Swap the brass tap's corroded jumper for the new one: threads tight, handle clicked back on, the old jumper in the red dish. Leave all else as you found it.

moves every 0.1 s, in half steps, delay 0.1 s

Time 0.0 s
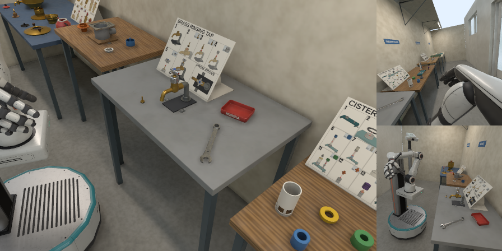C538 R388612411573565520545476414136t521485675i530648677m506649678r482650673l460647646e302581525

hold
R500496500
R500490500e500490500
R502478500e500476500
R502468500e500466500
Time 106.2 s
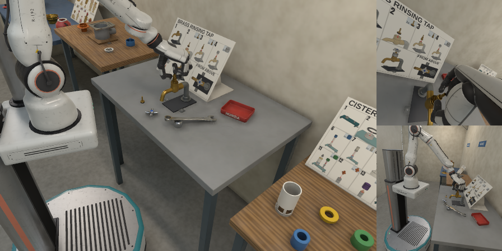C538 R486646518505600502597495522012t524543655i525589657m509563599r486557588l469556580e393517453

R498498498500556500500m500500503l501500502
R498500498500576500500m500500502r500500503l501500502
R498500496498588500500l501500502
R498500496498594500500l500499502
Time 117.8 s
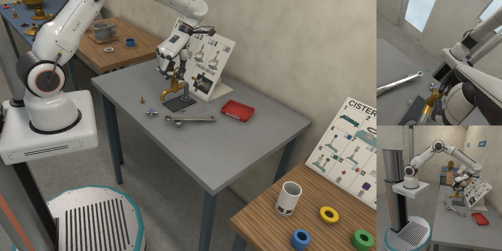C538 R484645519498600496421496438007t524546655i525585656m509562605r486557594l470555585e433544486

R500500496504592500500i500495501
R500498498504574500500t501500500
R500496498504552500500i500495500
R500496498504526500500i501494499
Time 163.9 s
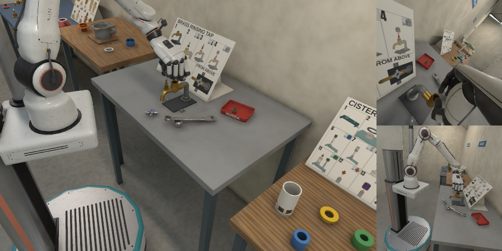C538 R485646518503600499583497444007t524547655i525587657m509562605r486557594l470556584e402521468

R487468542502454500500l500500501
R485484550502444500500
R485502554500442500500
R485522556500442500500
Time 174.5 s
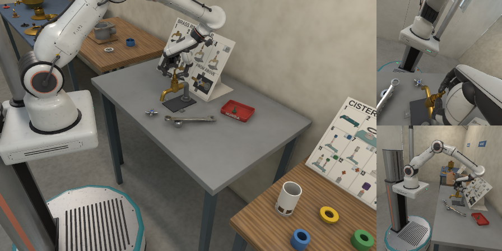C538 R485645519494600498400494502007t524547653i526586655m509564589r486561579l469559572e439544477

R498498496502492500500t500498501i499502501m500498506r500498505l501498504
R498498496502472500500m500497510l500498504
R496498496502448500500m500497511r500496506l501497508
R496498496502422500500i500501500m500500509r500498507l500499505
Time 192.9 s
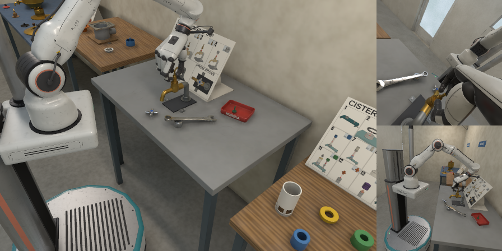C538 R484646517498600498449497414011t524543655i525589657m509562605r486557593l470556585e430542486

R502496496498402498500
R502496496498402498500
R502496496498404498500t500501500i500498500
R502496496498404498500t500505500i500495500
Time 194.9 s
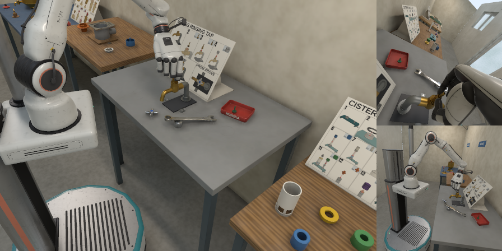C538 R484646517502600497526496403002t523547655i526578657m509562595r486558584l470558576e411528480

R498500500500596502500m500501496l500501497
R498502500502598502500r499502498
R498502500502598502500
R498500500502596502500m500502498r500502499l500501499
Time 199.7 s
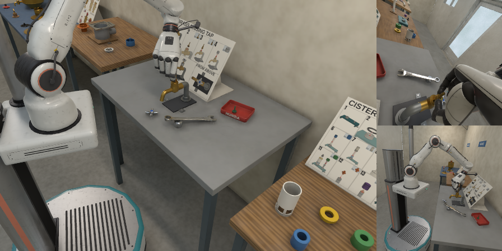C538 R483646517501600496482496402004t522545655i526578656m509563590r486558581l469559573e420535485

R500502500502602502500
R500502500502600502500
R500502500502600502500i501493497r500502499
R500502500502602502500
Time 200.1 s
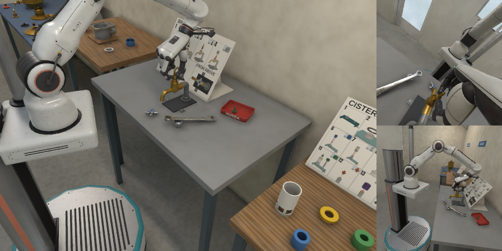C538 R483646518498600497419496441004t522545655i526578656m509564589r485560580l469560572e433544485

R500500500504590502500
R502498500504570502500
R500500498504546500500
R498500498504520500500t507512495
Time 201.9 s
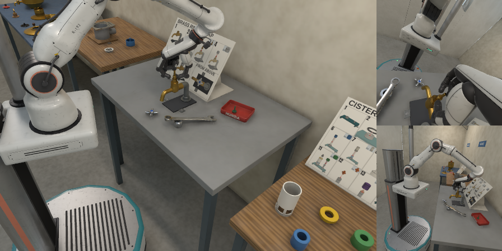C538 R484646519496600501400495501013t523542655i525589657m509563597r486557585l469557577e438543476

R498476496500498500500t501501500r500500503l500500502
R498460492500492500500t500498500i499503500m500500503r500500503l500500502
R499464478500474502500t500497500i499504500r500500503l500500502
R497480464498456502500m500500502l501500503
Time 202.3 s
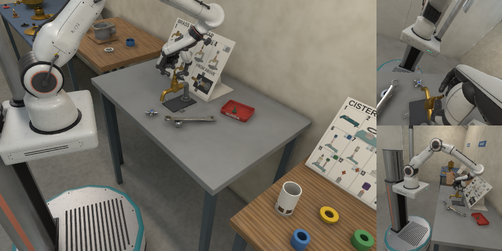C538 R484642518496600501400496499011t524543654i525590657m509561604r486557592l469556581e437541475

R497494454498446504500m500500501
R495502450498440504500
R497508450496440506500
R499510452496440506500
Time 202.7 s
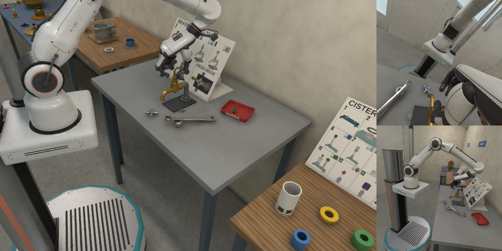C538 R483640509494600500408494462016t524540654i524593657m509562605r486557594l470556584e434540476

R503514452498438506500
R509520456498438506500
R517528458498440506500
R523536461498438506500
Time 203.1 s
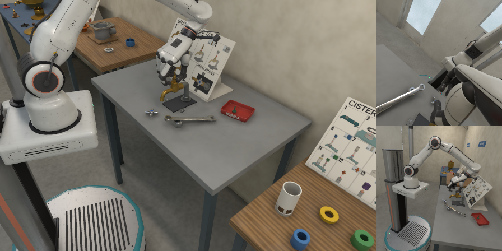C538 R484643499491600496434491425016t524540654i524593657m509562605r486557594l470556584e431538477

R529542465500438506500
R535546469500440506500
R543552469500440506500
R545558471502440506500
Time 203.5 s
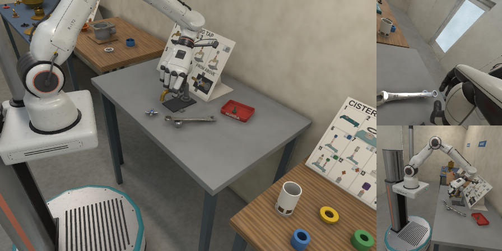C538 R491652492489599492475489404016t524540654i524593657m509562605r486557594l470556584e430538478

R545558473504440508500
R543554475504442508500
R534544479502454504500
R524530485502468502500
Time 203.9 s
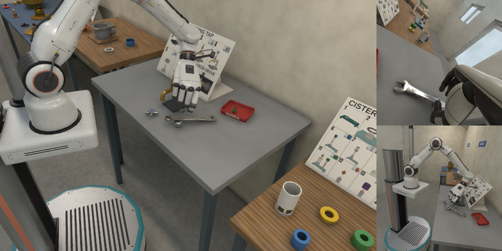C538 R501664486486598489519491402016t524540654i524593657m509562605r486557594l470556584e432540479

R512514492502482500500
R502504496
hold
hold
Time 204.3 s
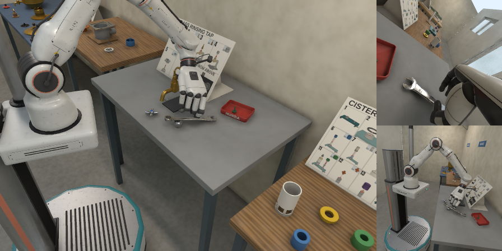C538 R504669485486598487534493406016t524540654i524593657m509562605r486557594l470556584e433540478

R502514498500504498500
R504530496500506500500
R504536496500506500500
R502530496t500502500i500498500
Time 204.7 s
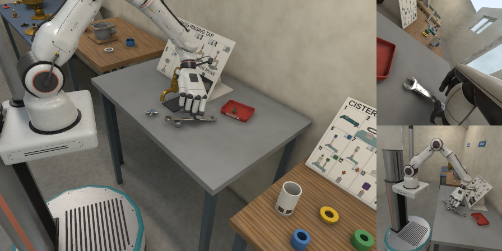C538 R505672485486598487531492405016t524540654i524593657m509562605r486557594l470556584e435542479

R498526498t500503500i500497499m500500499r500500499
R498522498t500501500i500498500m500501500r499500500
R498514498t500502499i500497499m500500499r500500499
Rt501505498i501495498m500500496r500500496l500500496
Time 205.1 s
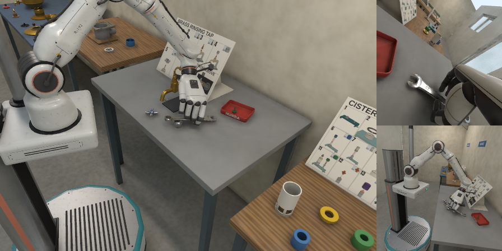C538 R505678484486598488530492405013t524542654i524592656m509562605r486557594l470556584e438545481

Rt500500501i500499500m500500501r501500500l500499500
Rt500497501i500499501r500500501
Ri500496501
Rt500498500
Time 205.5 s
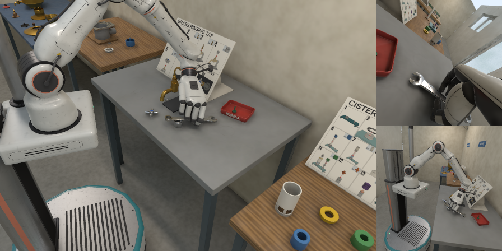C538 R505679484486598488530492405011t524543655i525590656m509562605r486557593l470555584e438545481

R500498498500502500500i501495500
Ri501495500
Ri501495500
Rt500502500i500499500
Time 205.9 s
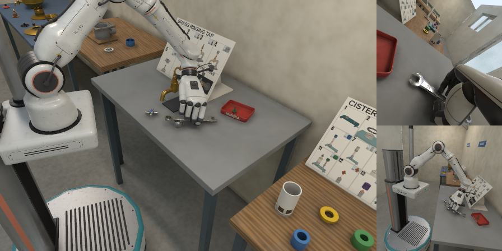C538 R505679484486598488529492405011t524541655i526584657m509562605r486557593l469555584e438546481

Rt500505499i500498498m500500499r500500499
Rt501509497i501494496m500500496r500501496l501501497
Rt501514495i502489494m500499495r500500496l501501496
Ri502489495m500500495r500500496
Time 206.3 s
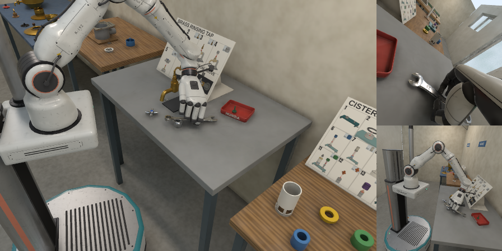C538 R505679484486598488529492405006t524544654i526581656m509562604r486557592l470555583e438546481

Rm500500495r500500496l501501496
Rm500500496r500500496
Ri502489495m500500496r500501496l501501497
Rm500500496r500501496l500501497
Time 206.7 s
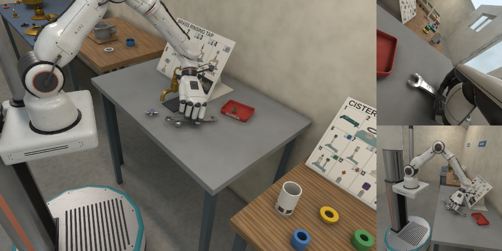C538 R505679484486598488529492405004t524546654i526581656m509562597r486557586l470557578e438546481

R498494498m500500496r500501496l500501497
R498476498m500500496r499501496l500501497
R496454500
R486438500502496498500t502511496m500501497r499502498l500501498
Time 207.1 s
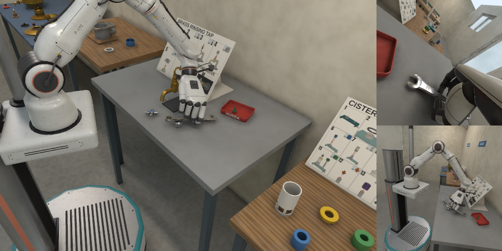C538 R505677484486598488529492405004t524546654i527581656m509562592r486558582l470558574e437545481

R470434499504490498500
R442438501504482496500m500502499r500502499
R418442504506474492500
R404446504506470490500
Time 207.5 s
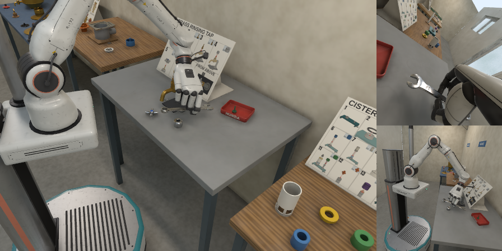C538 R498664485489599489536494407005t524546654i527581656m509563589r486560580l469559572e426534475

R402446504504470492500
R402448504504470492500
R406448504504470492500
R414456508504472492500
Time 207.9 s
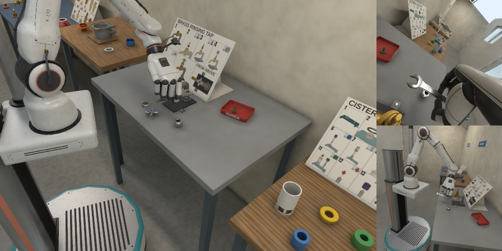C538 R478653486499600492556494418006t524546654i527581656m509564589r486561580l469559572e402520463

R428470512502476494500
R460496519502484498500
R489514526
R506516518
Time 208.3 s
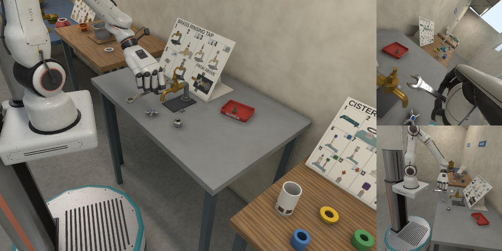C538 R463647489507600495570491429006t524546654i527581656m509564589r486561580l469559572e388516451

R504504506500500502500
R500498498
hold
R502498500
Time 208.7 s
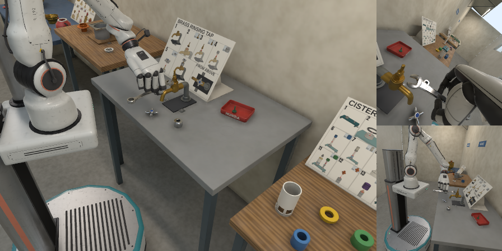C538 R464649491506600495570492429006t524546654i527581656m509564589r486561580l469559572e390517454

R502502508500504500500
R502506514500508498500
R504504516500508498500
R504502512
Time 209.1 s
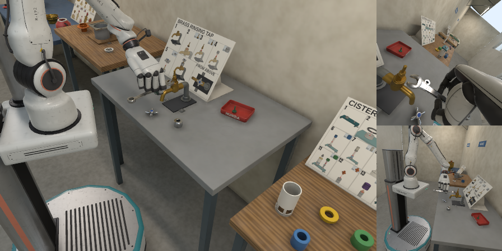C538 R464650493506600494568492427006t524546654i527581656m509564589r486561580l469559572e392517456

R504498506
hold
R500498498
hold
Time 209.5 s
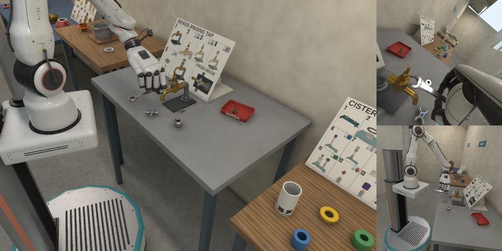C538 R465651495507600494567491426006t524546654i527581656m509564589r486561580l469559572e393518459

hold
R502498500
R504498504t503511495
R506498506
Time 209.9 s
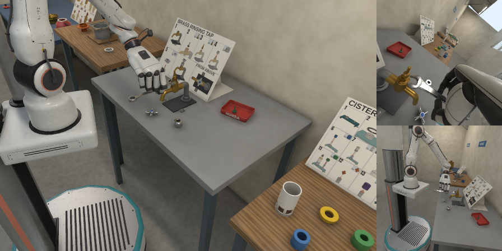C538 R465651495507600494567491426006t524546654i527581656m509564589r486561580l469559572e393518459

R506498504
R506498504
R506496508
R508496512
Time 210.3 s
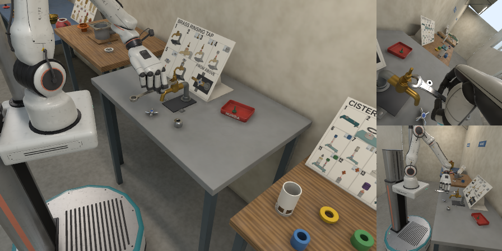C538 R466651496507600495567491426005t525546654i527581657m509564589r486561580l469559572e394518460

R506500508
R506498508
R506498508
R506498508
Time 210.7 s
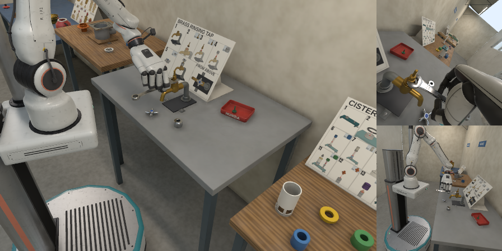C538 R468650499507600494567491426005t525546654i527581657m509564589r486561580l469559572e395519462

R504498506
hold
R502498500
hold
hold
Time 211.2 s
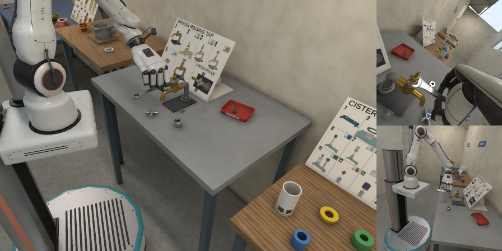C538 R468651500507600494567491426005t525546654i527581657m509564589r486561580l469559572e396519463

R500496500t503514495i502487493
R496496502500506500500t504520491i503481488
R494498506500512500500t504521491i503480488
R492500508500512500500t504522490i503478487
R492498508500512500500
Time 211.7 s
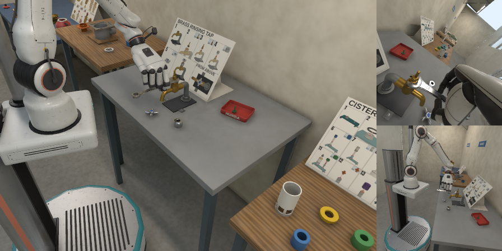C538 R468650501506600494564491423004t525547654i527581656m509564589r486561580l469559572e397519464

R492498508500512500500
R492498508500514500500
R492498510500514500500
R492500510500512500500
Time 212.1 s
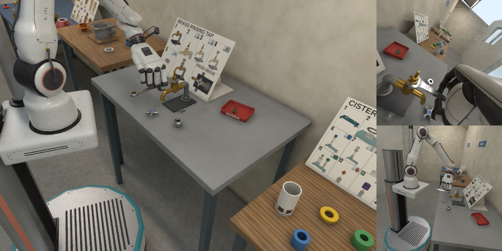C538 R466650502506600493556491417004t525547654i527581657m509564589r486561580l469559572e398520467

R492500510500512500500
R492498512500512502500
R494498512500512502500
R494498512500512500500
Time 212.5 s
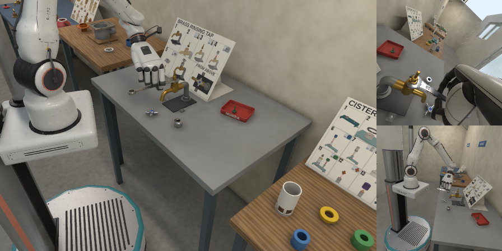C538 R465651504505600493548491413004t524548654i527582657m509564589r486561580l469559572e400521470

R494498512500512500500
R492498512500514500500
R494498514500514500500
R494498514500512500500
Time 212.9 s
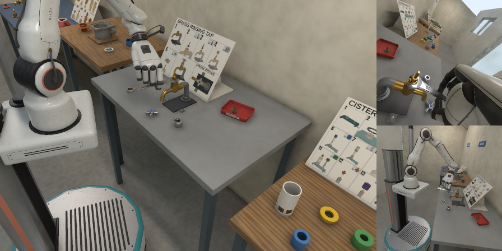C538 R464651506504600492539491408004t524548654i527582657m509564589r486561580l469559572e401523473

R494498514500512500500
R494498516500512500500
R494498516500512500500
R494498516500512500500
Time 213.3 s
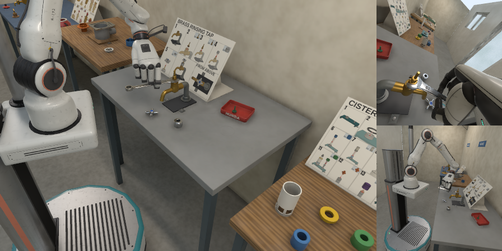C538 R463651508503600492530491405004t524548654i527582657m509564589r486561580l469559572e403524476

R494498516500512500500t505519491
R496498516500512500500
R496498516500514500500
R496498516500514500500
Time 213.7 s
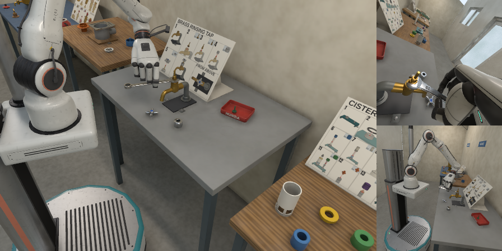C538 R462651510503600491521491403004t524548654i527582657m509564589r486561580l469559572e405526479

R496498518502512500500
R500498498500498500500t503519491
hold
hold
